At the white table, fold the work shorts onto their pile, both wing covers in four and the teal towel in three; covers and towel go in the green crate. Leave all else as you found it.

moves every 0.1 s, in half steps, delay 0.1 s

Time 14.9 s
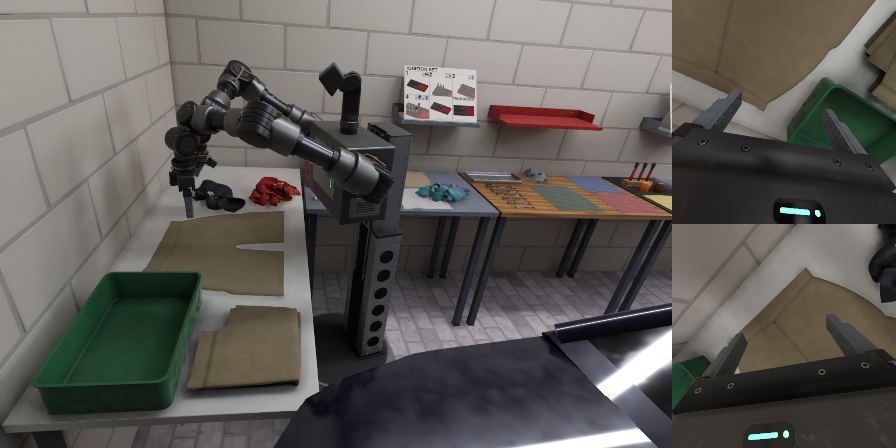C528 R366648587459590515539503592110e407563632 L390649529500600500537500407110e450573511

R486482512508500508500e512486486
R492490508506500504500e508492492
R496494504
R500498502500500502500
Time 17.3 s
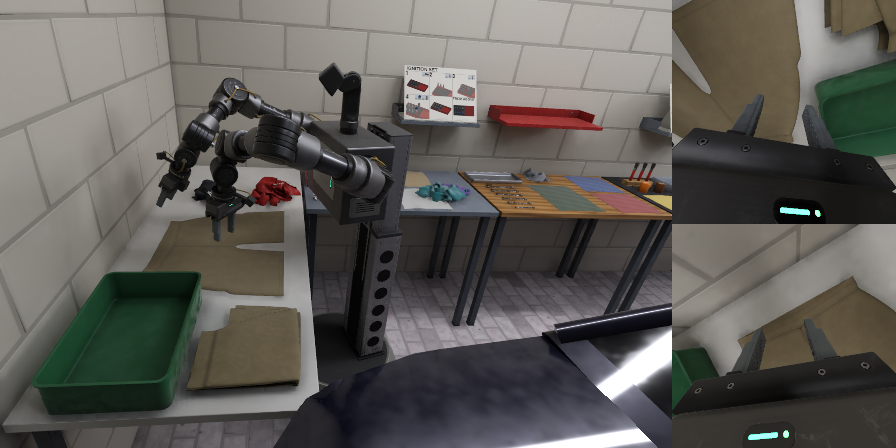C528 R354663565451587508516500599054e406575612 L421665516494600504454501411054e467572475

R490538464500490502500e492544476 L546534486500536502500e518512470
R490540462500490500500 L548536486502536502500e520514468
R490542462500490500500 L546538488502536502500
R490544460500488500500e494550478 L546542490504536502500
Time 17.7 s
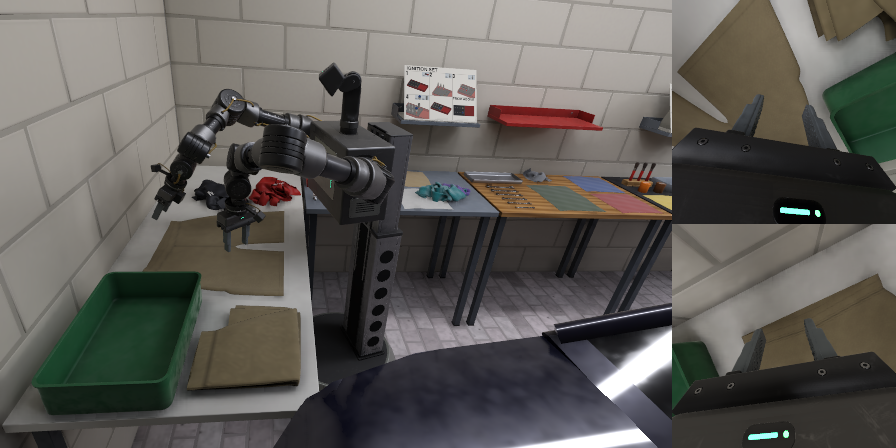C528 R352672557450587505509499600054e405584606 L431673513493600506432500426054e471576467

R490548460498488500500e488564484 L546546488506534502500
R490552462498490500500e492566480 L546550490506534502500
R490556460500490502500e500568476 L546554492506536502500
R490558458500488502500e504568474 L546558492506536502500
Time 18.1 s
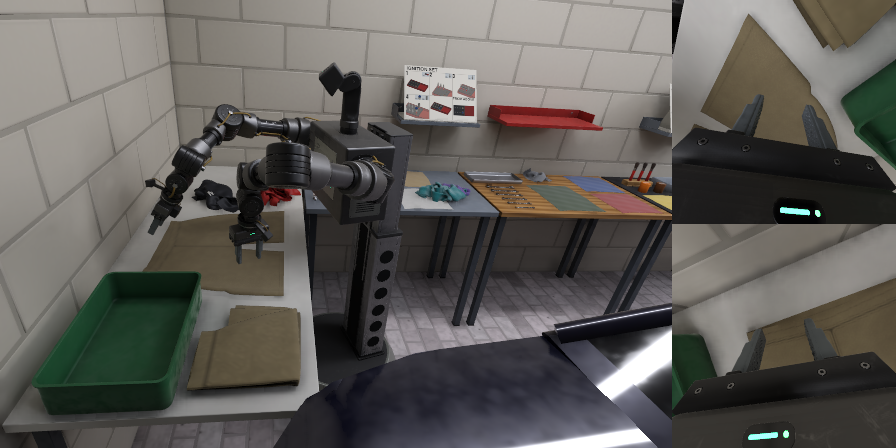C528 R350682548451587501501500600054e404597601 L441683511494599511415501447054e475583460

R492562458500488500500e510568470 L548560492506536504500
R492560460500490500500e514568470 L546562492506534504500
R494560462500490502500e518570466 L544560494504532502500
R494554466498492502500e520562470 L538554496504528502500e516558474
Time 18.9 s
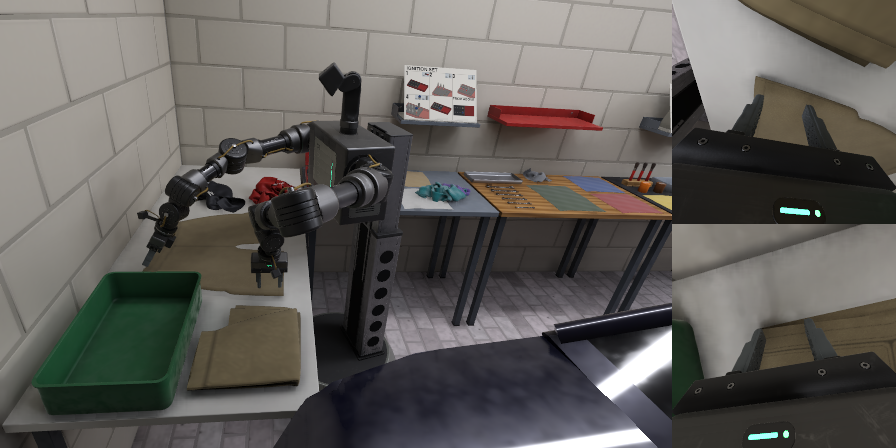C528 R348704534451587494489500599054e411623588 L457705509497598521401500486054e482605448

L502504502
L500500502500500500500
hold
R500500500
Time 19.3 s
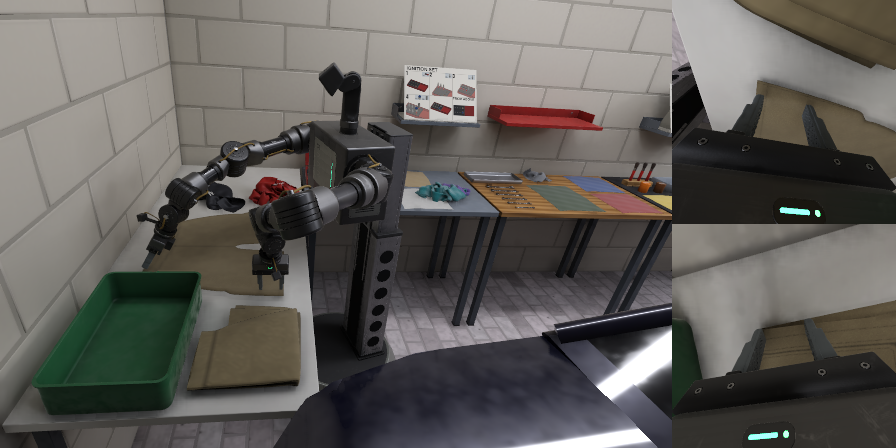C528 R347705533451587494488500599054e413625586 L458706509498598521401500488054e482607447

R502504500 L500504500
R502510500 L498508502
R502514500 L498514504
R504518500 L500518504
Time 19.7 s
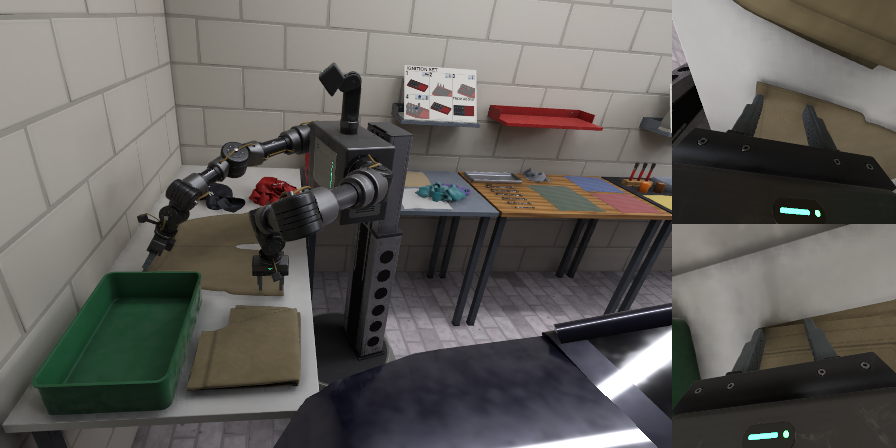C528 R348707533451587494488500599054e413626586 L458707510498598521401500488054e482607447

R504518500 L500520502
R504520498 L498520502
R502516500 L498516502
R502512500 L500510502
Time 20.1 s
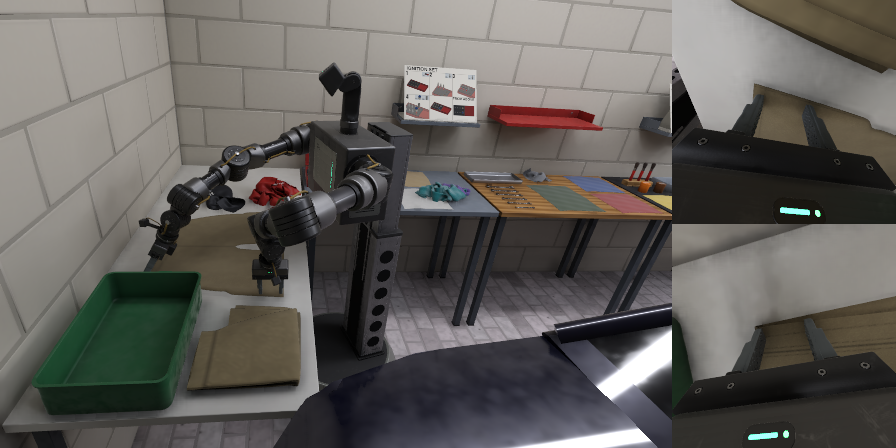C528 R349711533451587494488500599054e414629585 L457712510498598521401500488054e481611448

hold
L500504502
hold
hold
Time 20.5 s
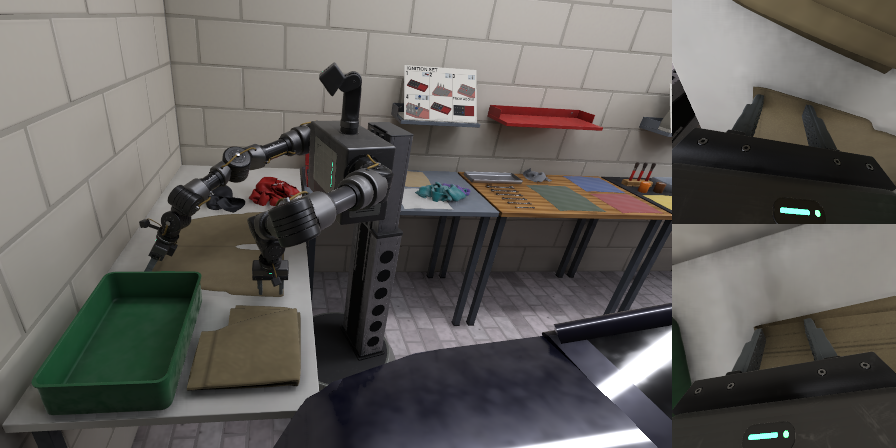C528 R349711533450587494488500599054e415629585 L457712510498598521401500488054e480612448

R500506500500500500497 L500504500500500500497
L500504500500500500496
L498504500500500502508
L498504500500500502497
R500506500500500498497
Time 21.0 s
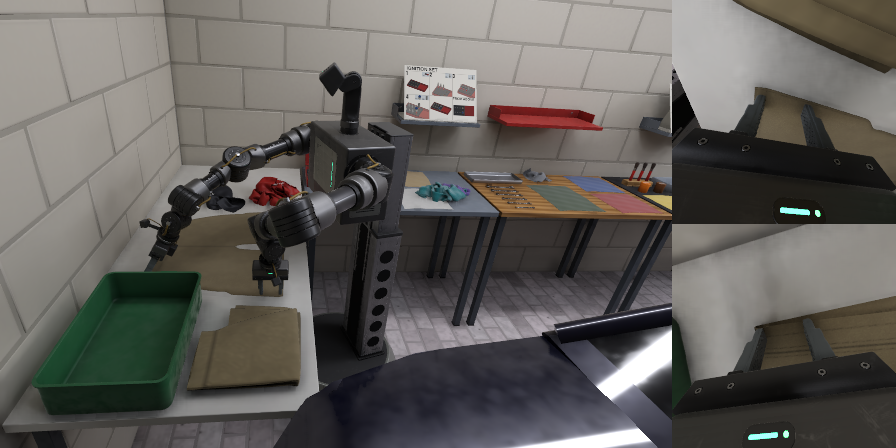C528 R349711533450586494488500599052e415629585 L457712510497598520401500488051e480612448

hold
R500506500500500500497 L500504500500500500497
hold
R500506500500500500497 L500504500500500500497
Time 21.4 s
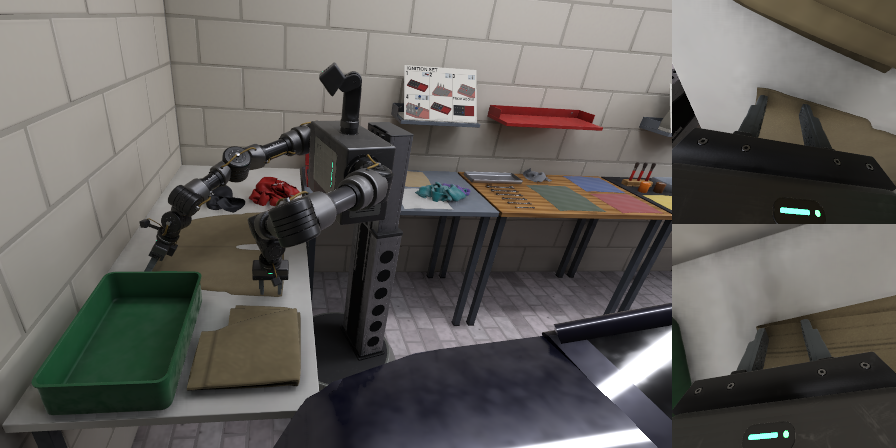C528 R349711533450586494488500599046e415629585 L457712510497598520401500488045e480612448

hold
R500506500500500498497 L498504498500500500497
hold
R500506500502500498497 L498504500500500500497
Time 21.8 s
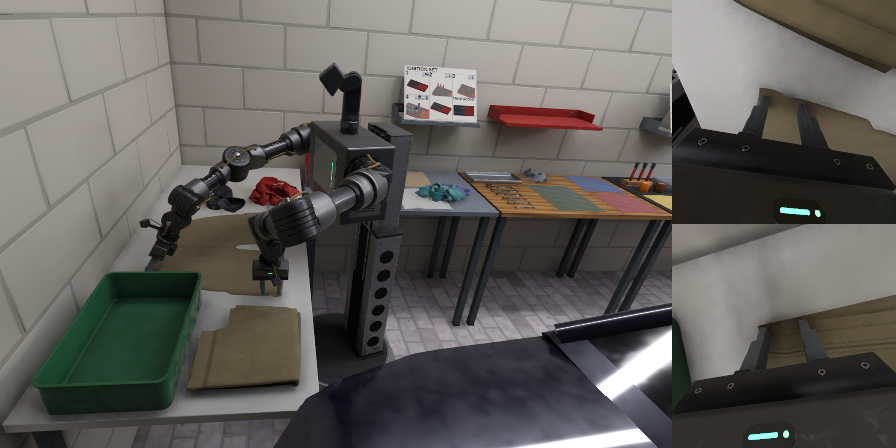C528 R349711533450586494488500599041e415629585 L457712510498598521401500488039e480612448

hold
R500506500500500500497 L500504498500500500497
hold
R500506502500500500497 L500504500500500500497
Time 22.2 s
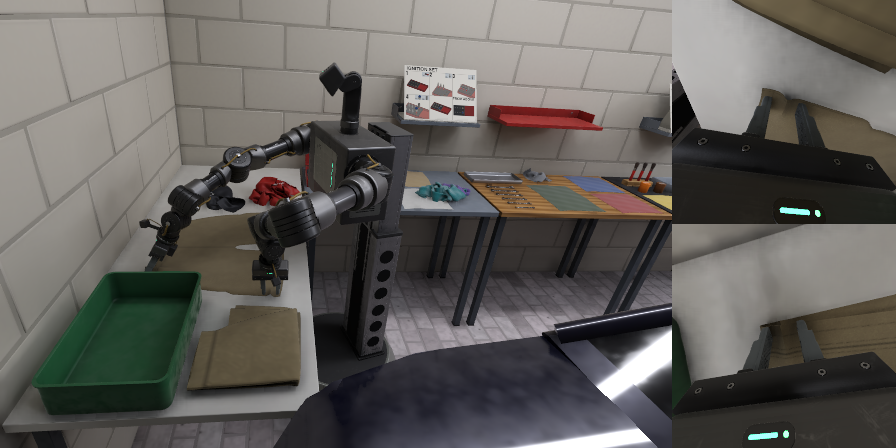C528 R349711533450586494488500599035e415630584 L457712510498598521401500488034e480612448

hold
R500506500500500498497 L500504500500500500497
hold
R500506500500500500497 L498504500500500500497
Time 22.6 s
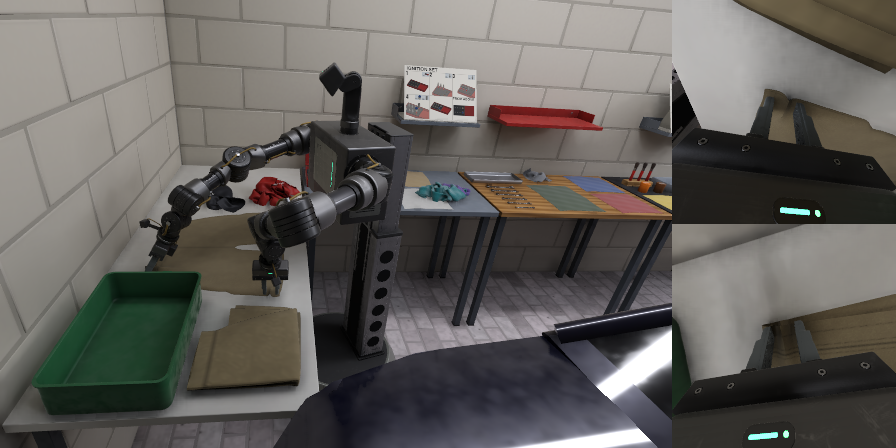C528 R349711533450587494488500599030e415629585 L457712510498598521401500488028e480612448

hold
R500506500500500500497 L500504498500500500497
hold
R500506500500500498497 L500504500500500500497
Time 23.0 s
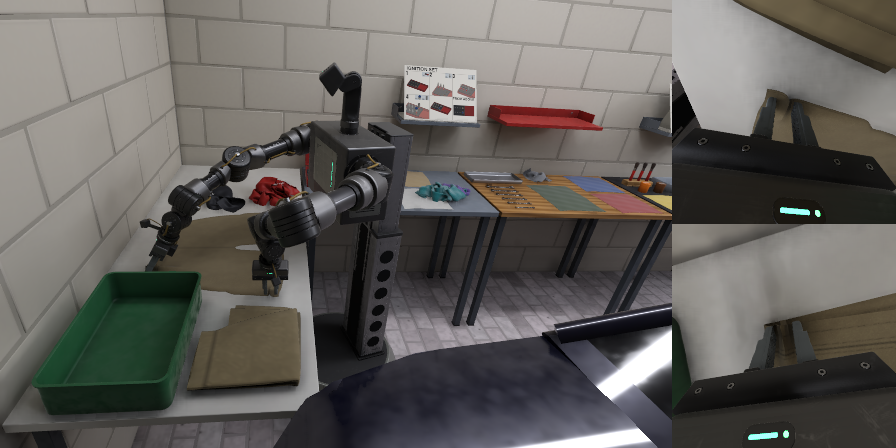C528 R349711533450586494488500599024e415629585 L457712510498598521401500488023e480612448

hold
R500506500500500500497 L498504500500500500497
hold
R498506502500498498497 L500504498500500500497
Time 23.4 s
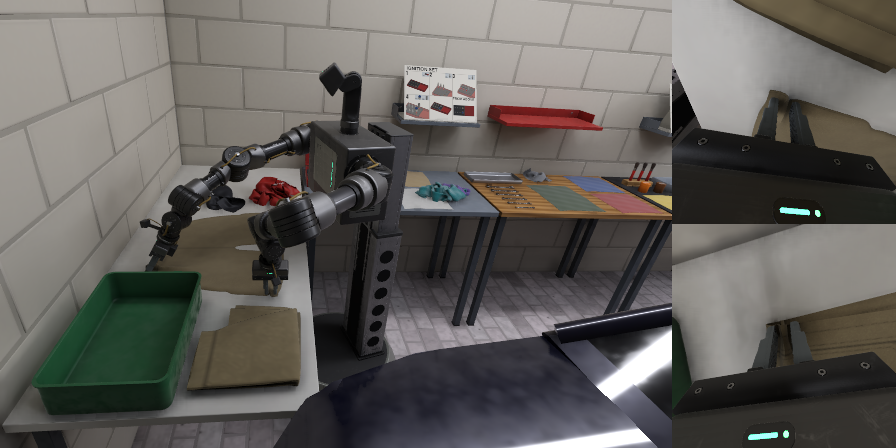C528 R349711533450586494488500599019e415629585 L457712510498598521401500488017e480612448

L500504498
R498506500502500500497 L500504498500500500497
hold
R500506500500500500497 L500504500500500500497
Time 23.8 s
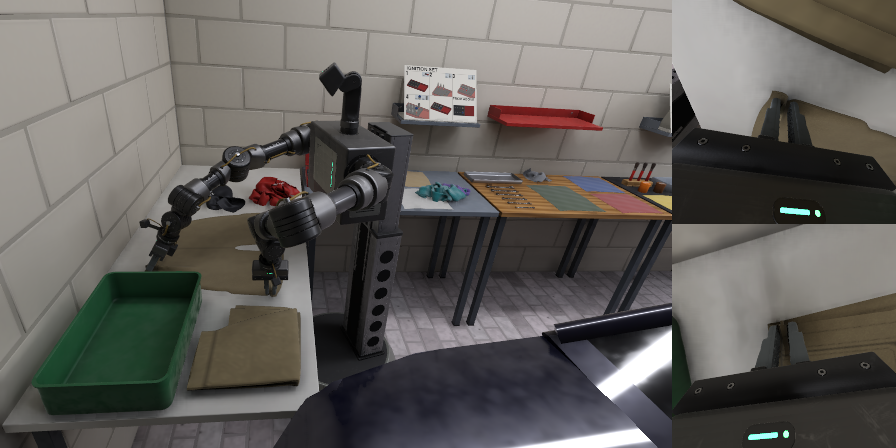C528 R349711533450586494488500599014e415629585 L457712510498598521401500488012e480612448

hold
R500506502500500498497 L500504500500500500497
hold
hold
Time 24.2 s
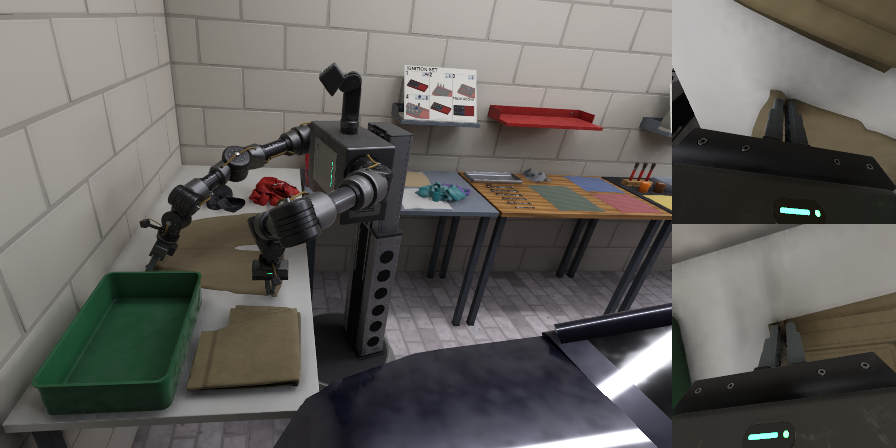C528 R349711533450587494488500599008e414629585 L457712511497598521401500487005e481612448

hold
hold
L500504498500500500508
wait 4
R498502502500500500497 L500496502498500500504
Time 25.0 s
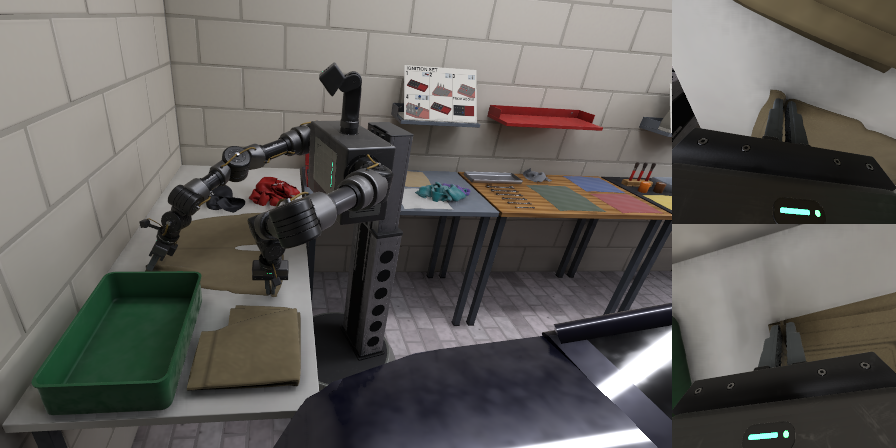C528 R349711533450587494488500599009e415629585 L457712510497598521401500487005e481612448

R498496504 L500486506
R498488508 L498474512498500498504
R498480514 L498462518498500498500
R498472516 L496450526496500500500
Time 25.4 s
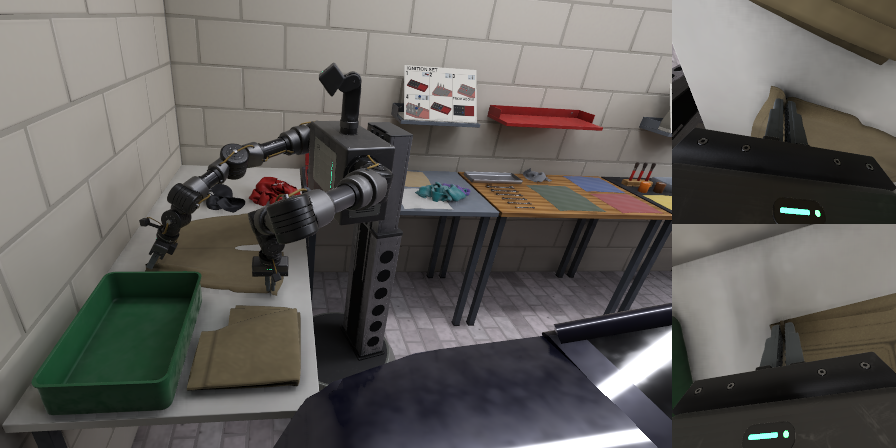C528 R349709534450587494488500599006e413627587 L457708512497598520401500487004e479610449

R496468518500500500497 L496444530496500500500e470444534
R498470518500500500504 L494444534496500498500e468442538
R498472520 L494446538496502498500
R498474520 L494446540496502500500
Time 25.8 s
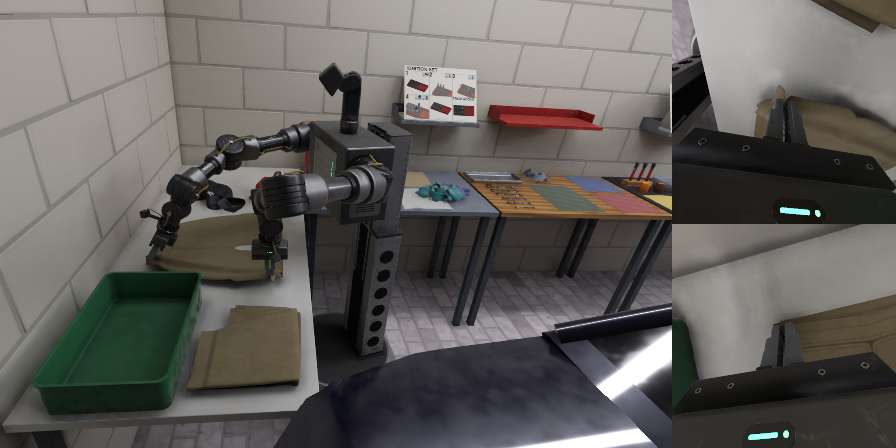C528 R348703537450587494488500599005e408621592 L456697518498599517401500487004e474599455

R496472520 L494448540496500500500
R498476522 L494450542496500498500
R498476524 L492450544496500498500
R498478526 L492452546496500500500
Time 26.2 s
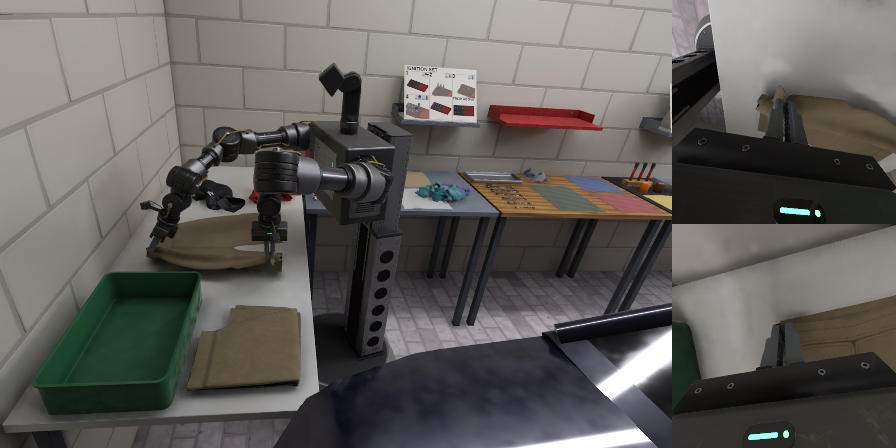C528 R348698542450587494488500599006e404616598 L454686527498599514401500488004e468588464

R496478526 L492456548496500500500
R498480526 L492458552496500500500
R498482526 L494460554496500500500e480454564
R496484528 L492464556496500500500e482456564
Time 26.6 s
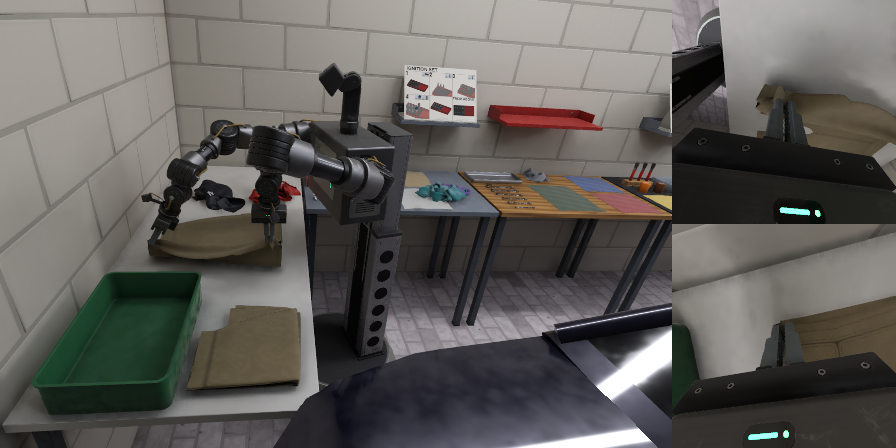C528 R347693547450587494488500599006e400611604 L452676537498599510401500488004e463579475

R496484530 L492468558e484466562
R498486532 L492472560
R498488530 L492472560
R496488530 L492474560
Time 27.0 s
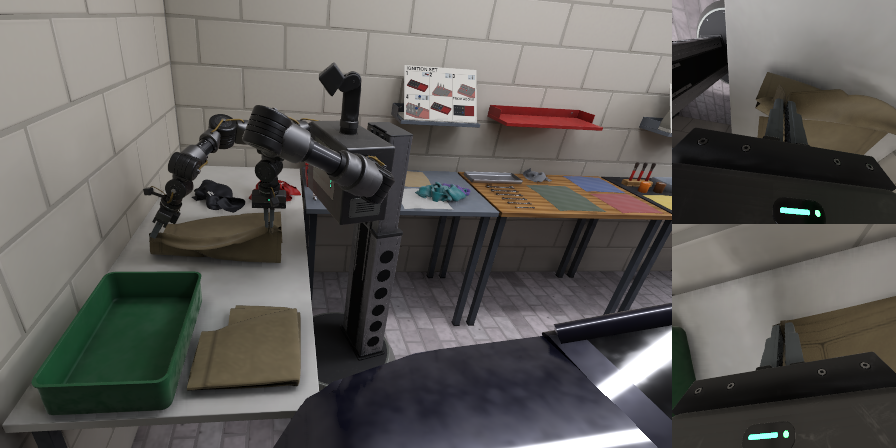C528 R346690554450587494488500599006e397608611 L450669550499600509401500487004e459571489

R496488530 L492476562
R498490532 L492478564
R496492534 L492480564
R496492532 L492484564500500500500
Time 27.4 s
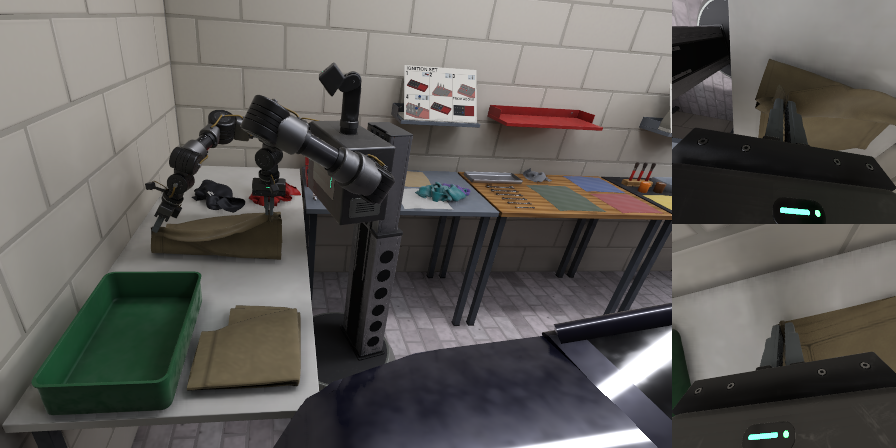C528 R345688560450587494488500599006e395605618 L448664563499600509401500488004e456567500

R496494530 L492486562e494488562
R498496528 L492490556
R498496524 L496492546
R498498518 L498496536
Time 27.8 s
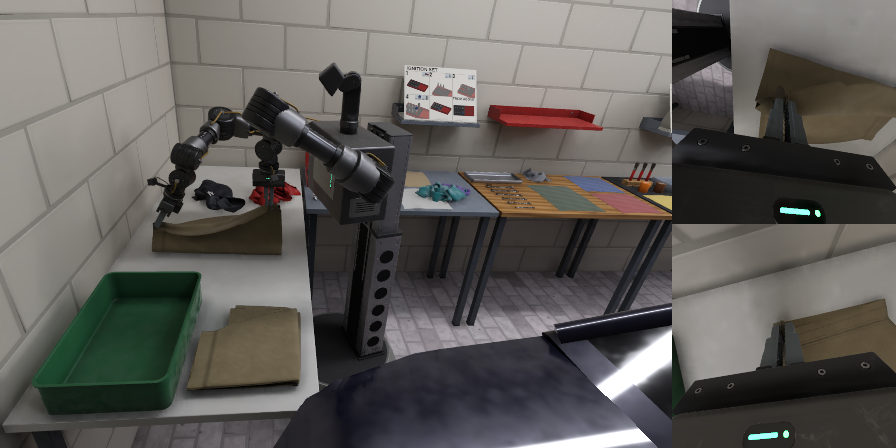C528 R345687567450587494488500599006e393604625 L446662576499600508401500488004e454565513

R500500510 L498496524
R500500504 L498498512
hold
hold
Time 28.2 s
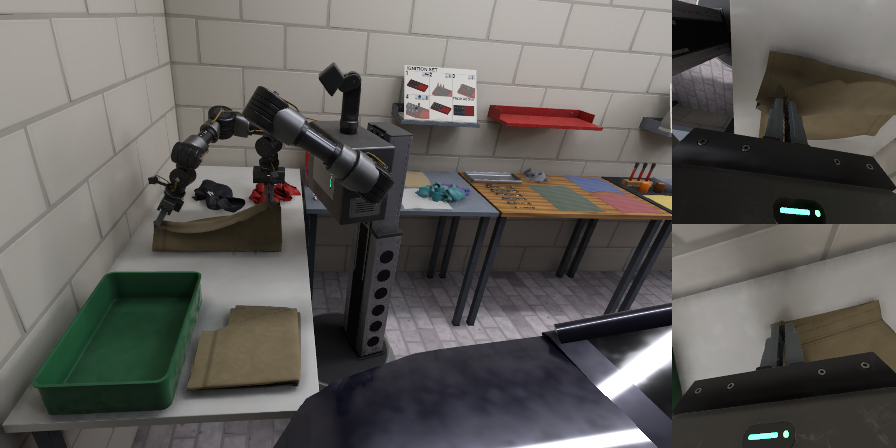C528 R344687569450587494488500599006e393603627 L445661580499600509401500488004e453565518

hold
hold
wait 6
R500500510496500500500 L500500504
R498502518494500500500 L500500510
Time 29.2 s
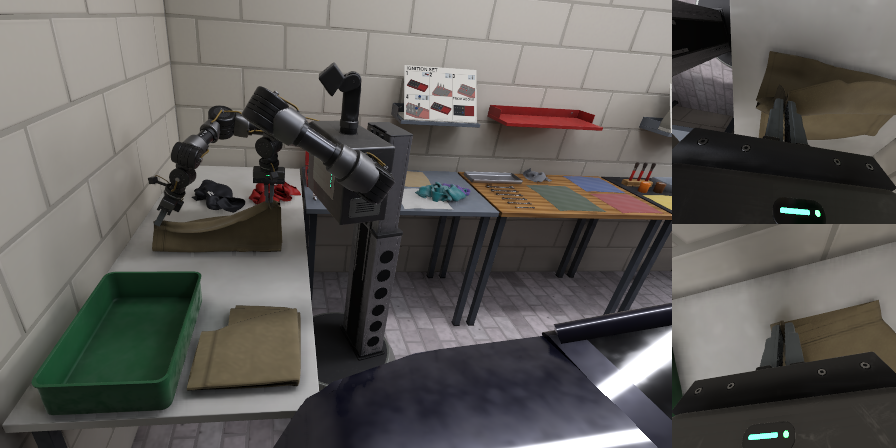C528 R344687569450587494488500599006e393603627 L446661580499600509401500488004e453565518

R498506528490500498500 L500502518502500500500
R498510538484500498500 L500502524
R496516546480500498500 L498504528504500500500
R494520552476500498500 L498508532504500500500
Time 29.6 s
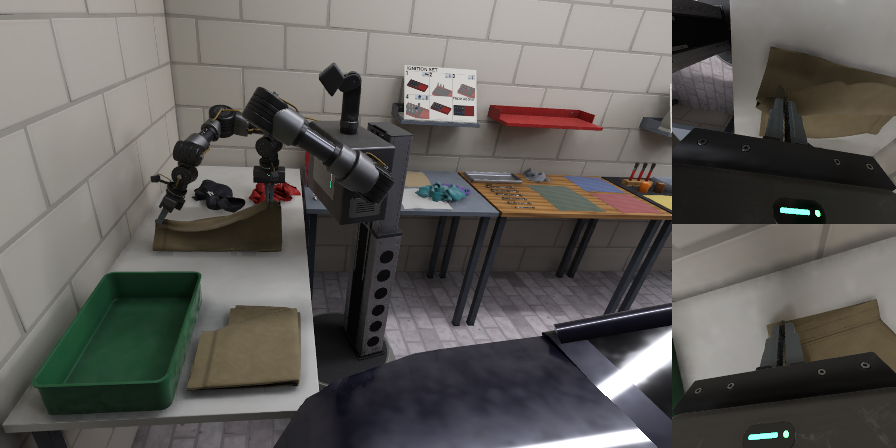C528 R344688574451586488488507599006e391605638 L445662583499600510401500488004e452566520

R494522554474500498500 L500512534504500500500
R496526554474500498500 L498512536506500502500
R496528550472500498500 L498514536506500502500
R498530548470500496500 L498516534504500500500
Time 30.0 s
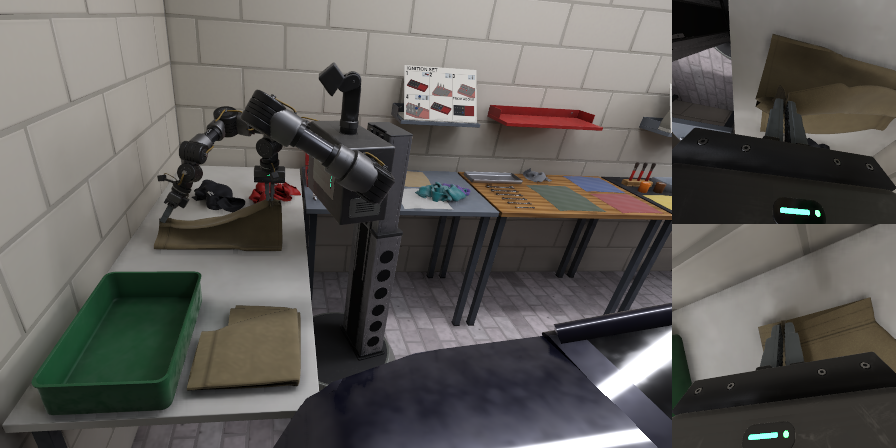C528 R342693585453584473488525596005e390611659 L445664590498599513401500488004e450569525

R496534546468500496500 L498522532504500500500e492516526
R496538542468498498500 L498524532504500500500e492516526
R498536536474498498500 L496522526
R498530528478500498500 L498520520504500502500
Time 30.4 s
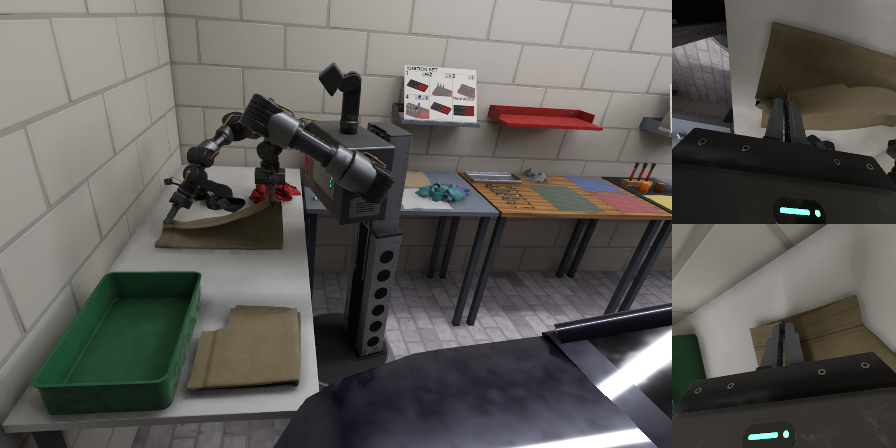C528 R342700595455577455489546588005e395621679 L444668597498599515401500488004e448573530

R498524518482500498500 L500516514
R498516512488500500500 L500512510
R500508506
R500502502
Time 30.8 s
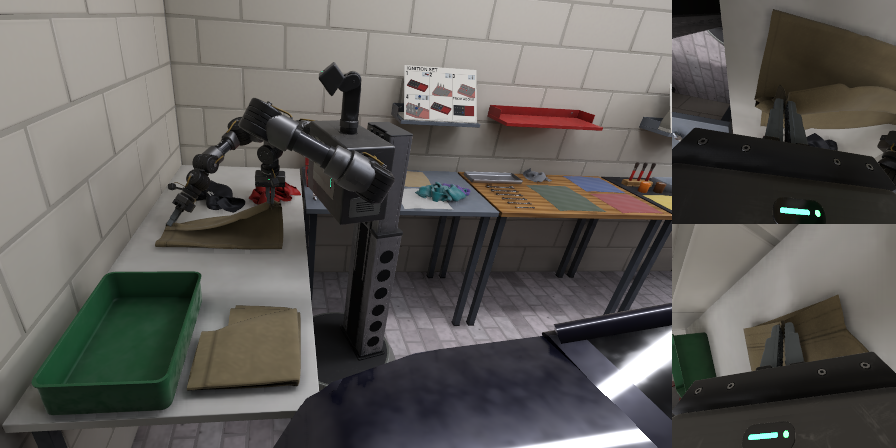C528 R341705600457572445490557582005e399627687 L443672601497598517401500488004e447576533

hold
hold
hold
hold
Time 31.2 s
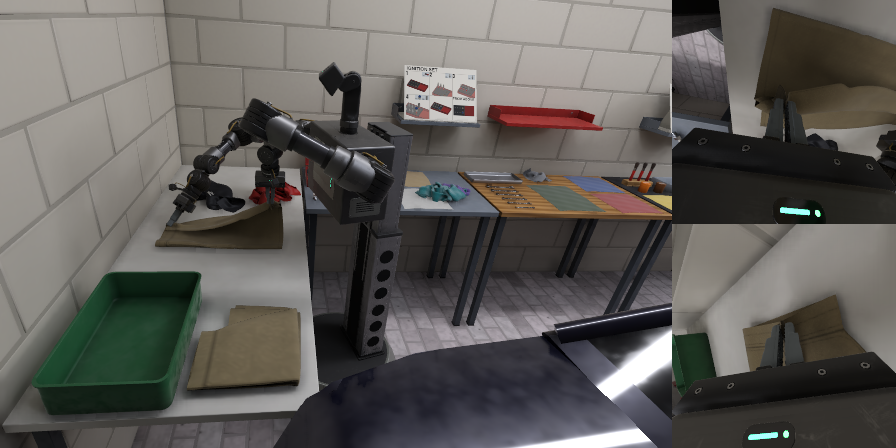C528 R341706600456571445490557582005e399627687 L443672601497598517401500488004e447576534

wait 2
R500500500498500500540
R500496500498500500540
R500494500500500500540
R500492502500500500539
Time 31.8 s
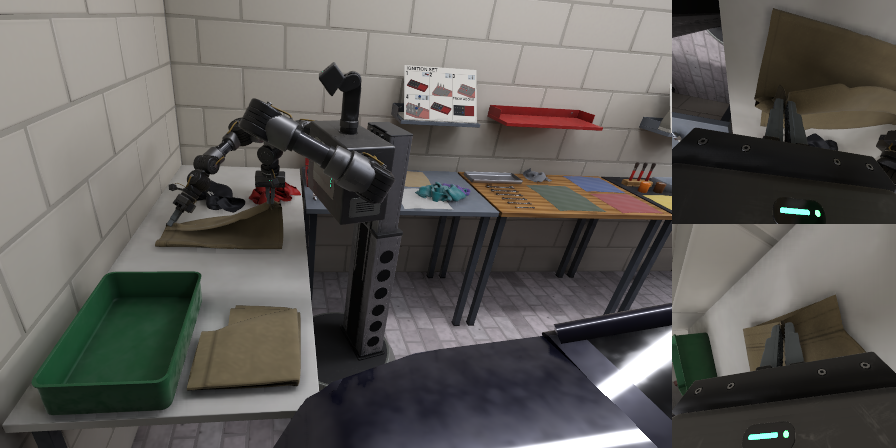C528 R341706600457571444490558581011e399627687 L443672601497598517401500488004e447576534

R502490504
R500486506
R500480510
R500472516
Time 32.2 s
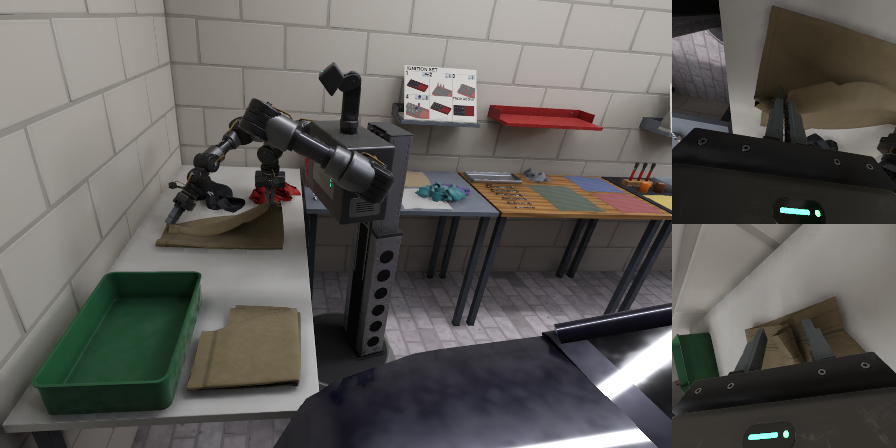C528 R341703601456571444490558581050e399626688 L443672601497598517401500488004e447576534

R500464520
R502454526e510466524
R508446534
R516436542
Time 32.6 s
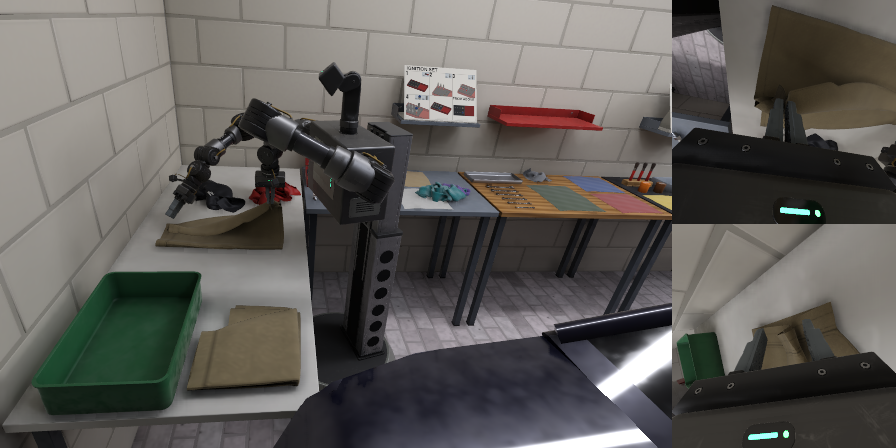C528 R341696605457571444490558581050e401621693 L443672601498598517401500488004e447576534

R524432548
R526434552502502498500
R526436554504504496500
R524440554508512490500
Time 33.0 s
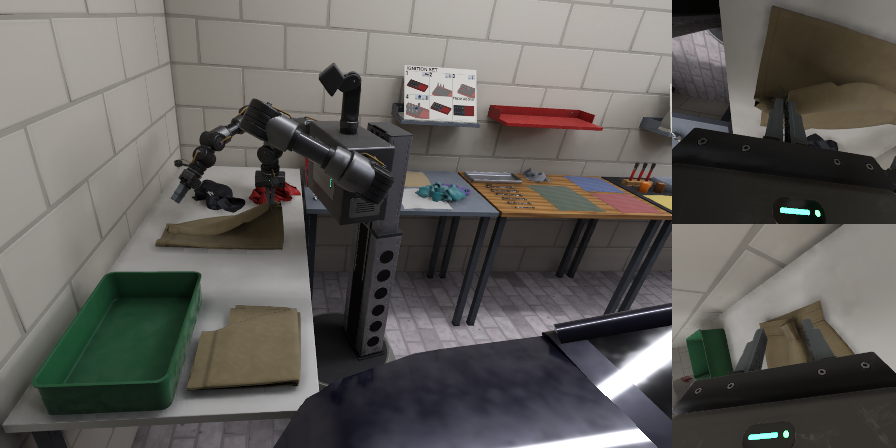C528 R345682615456571445491557581050e408614703 L443672601498598517401500488004e447576534

R522446558514520484500
R522450558518526482500
R524452560518528480500
R524452560518526480500
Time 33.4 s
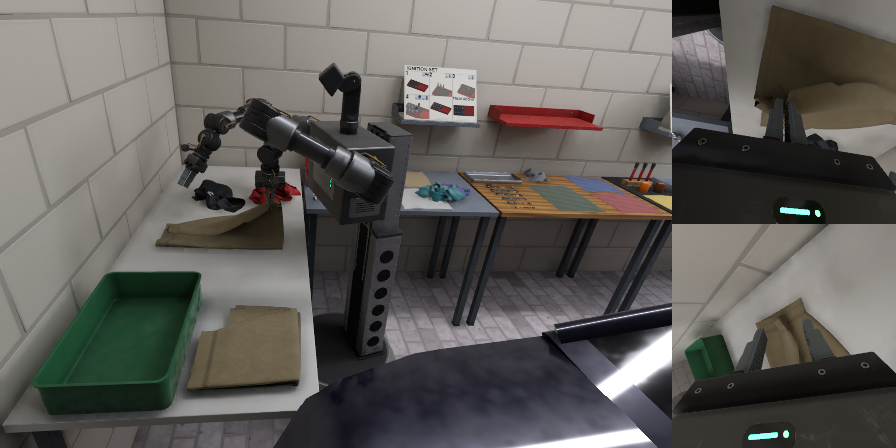C528 R350671627457579457506550586050e412607709 L443672601498599517401500488004e447576534

R524454560518526480500e502452492
R524454562518526480500
R526456562518526480500e504450490
R526458562518526480500e506442486
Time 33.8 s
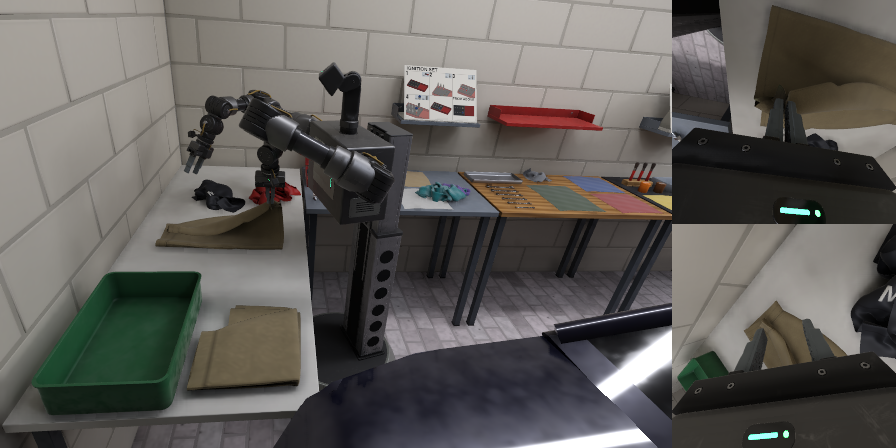C528 R354661641462589475529537588050e414598709 L443672601497599517401500488004e447576534

R526460562518528480500e506438482
R528462562518528480500e508436480
R528464562518526480500e510438480
R526468558518524482500e512438478
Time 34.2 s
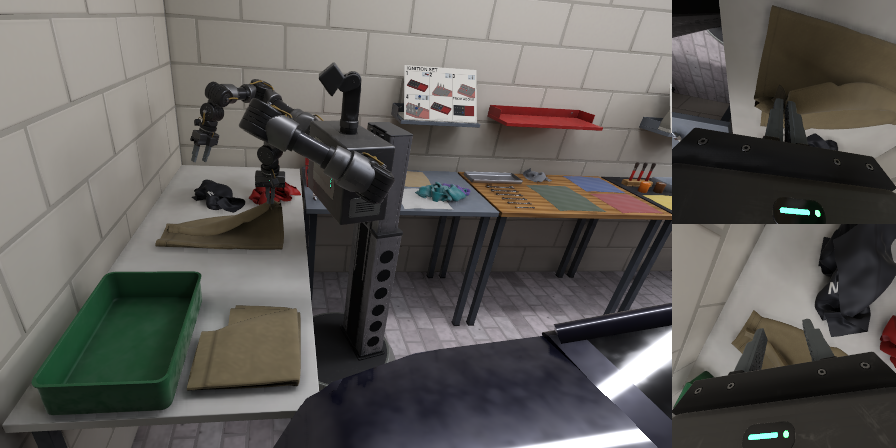C528 R360653654471596493550521584050e416586706 L443672601498599517401500488004e447576534

R524474552516522484500e512442478
R520480544512518486500e512450480
R516484536510514488500e510460482
R512488526508510492500e506472486
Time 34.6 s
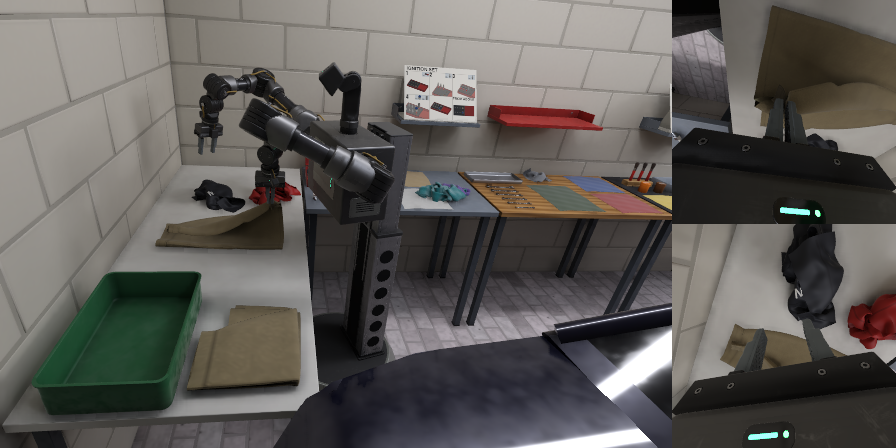C528 R365647665483598507564506577050e419574703 L443672601497598517401500488004e447576534

R508492518506508494500e504480488
R504496510
hold
hold
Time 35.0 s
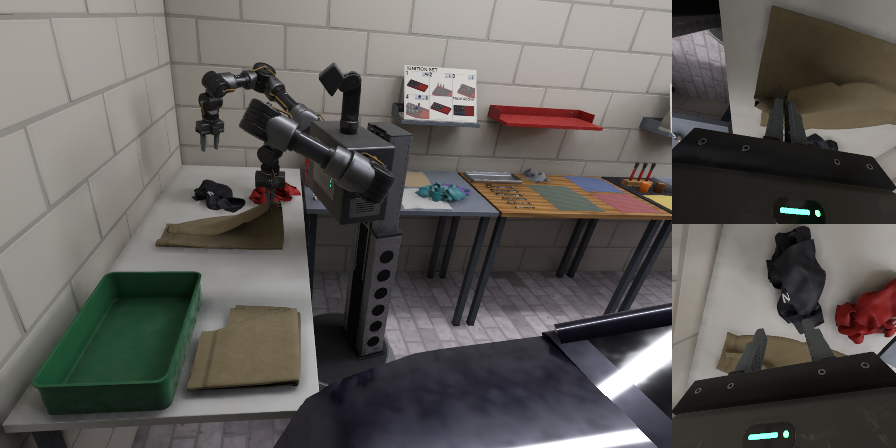C528 R366645669487599512568500573050e420570701 L443672601497598517401500488004e447576534

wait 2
B500500498
B500500489
B500500472
R502500504 L502500504 B500500454
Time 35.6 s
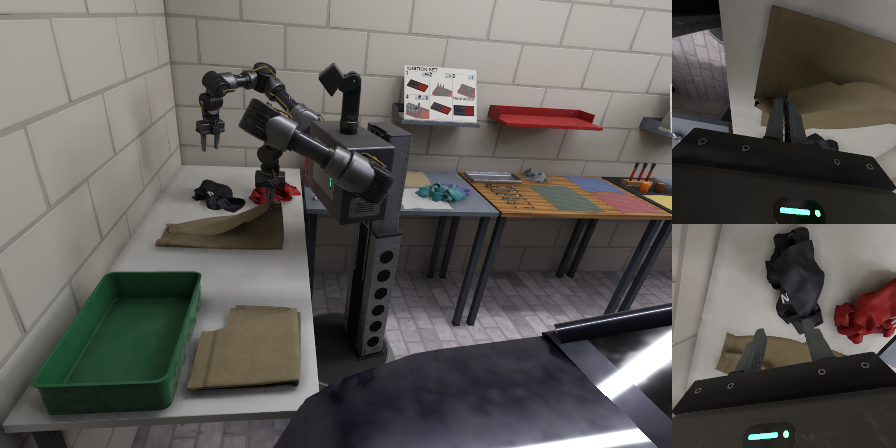C528 R367645671488599512569500572050e421570702 L443672602498598517401500489004e446576534

R504500506 B500500441
R504500506 B500500437
B500500440
B500500450
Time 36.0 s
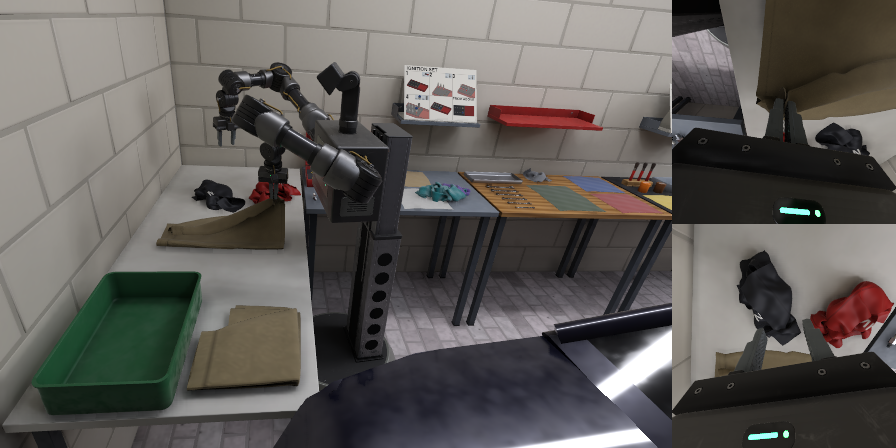C528 R382645696490599514580500560050e440570717 L446673615500599517400500504004e438576548

B500500464
B500500482
R498500496
L498500496
